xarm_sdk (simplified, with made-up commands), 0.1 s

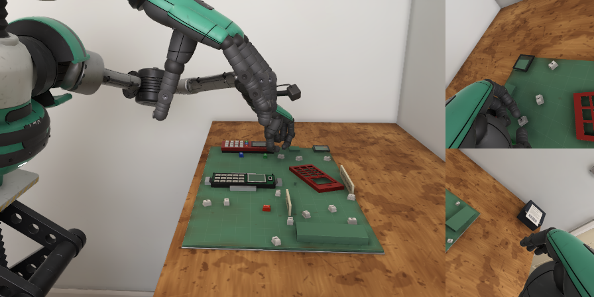R 496 -249 256, 0 0 -100, 100 0 0, 96, tips 15 -12 123, 21 106 124, 4 106 125, -13 107 122, -28 104 102. L 613 299 28, 0 -2 -100, -60 -80 1, 7, tips 17 -31 107, 18 -63 108, 7 -43 74, -10 -40 66, -21 -40 60. Base. Camera 540 -726 365, -6 95 -31, 100 7 0
right.set_servo_cartesian([496.2, -248.8, 255.6, -180.0, 0.0, 90.0])
right.set_gripper_position(850)
right.move_thumb(14.9, -12.0, 123.1)
right.move_index(21.1, 105.6, 124.2)
right.move_middle(3.9, 106.3, 125.3)
right.move_ring(-12.5, 106.7, 121.6)
right.move_little(-28.1, 104.3, 102.2)
left.set_servo_cartesian([613.3, 298.6, 27.7, 179.3, -0.6, -37.0])
left.set_gripper_position(59)
left.move_thumb(17.2, -31.2, 106.9)
left.move_index(17.7, -62.7, 108.3)
left.move_middle(6.6, -43.2, 73.8)
left.move_ring(-9.9, -40.3, 66.0)
left.move_little(-21.2, -39.5, 59.7)
base.move(0.0, 0.0, 0.0)

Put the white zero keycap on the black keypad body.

right.set_servo_cartesian([496.3, -248.9, 255.5, -180.0, 0.0, 90.0])
left.set_servo_cartesian([616.5, 313.2, 19.3, 179.5, -0.1, -32.0])
left.set_gripper_position(61)
left.move_thumb(17.3, -31.0, 106.9)
left.move_index(17.2, -62.7, 108.2)
left.move_middle(6.5, -43.3, 73.4)
left.move_ring(-9.9, -40.3, 65.5)
left.move_little(-21.8, -39.3, 59.0)
base.move(0.1, -0.1, 0.0)
